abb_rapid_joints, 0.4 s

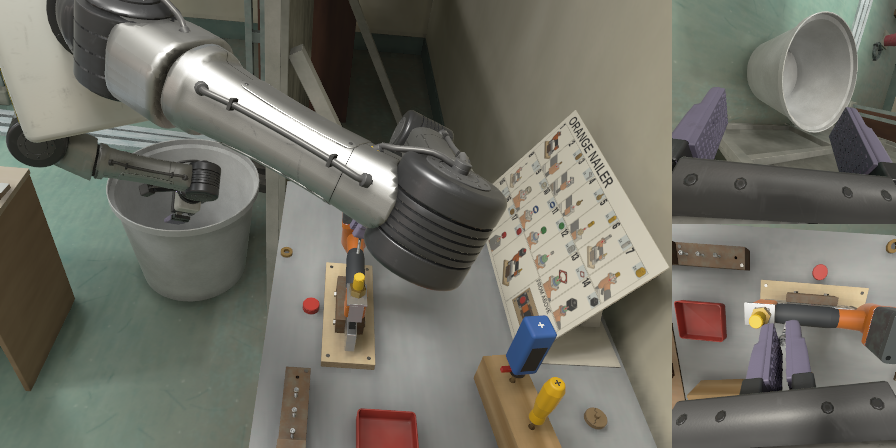R joints 77 65 -104 119 93 -77 69, 342 -299 284, -36 10 -93, 28 96 0, 8. L joints -23 -4 -14 91 -44 -97 2, 161 236 -11, -25 65 -72, 38 75 54, 94. Torso joints 535. Base. Camera -57 -832 891, 40 62 -67, 87 -48 8
T_ROB_R: MoveAbsJ [77.0,64.6,-104.5,119.3,92.9,-77.4,68.7], vmax, fine, tool0;
T_ROB_R: g_MoveTo 8.0;
T_ROB_L: MoveAbsJ [-23.2,-3.7,-13.7,90.8,-43.9,-96.8,1.7], vmax, fine, tool0;
T_ROB_L: g_MoveTo 94.0;
Set_torso [535.5];
Set_base [0.0,0.0,0.0];

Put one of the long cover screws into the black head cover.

T_ROB_R: MoveAbsJ [80.1,53.4,-101.0,111.3,99.6,-76.8,81.7], vmax, fine, tool0;
T_ROB_R: g_MoveTo 0.0;
T_ROB_L: MoveAbsJ [-23.1,-3.7,-13.6,90.6,-43.9,-96.7,1.7], vmax, fine, tool0;
Set_torso [536.5];
Set_base [0.0,0.1,0.0];
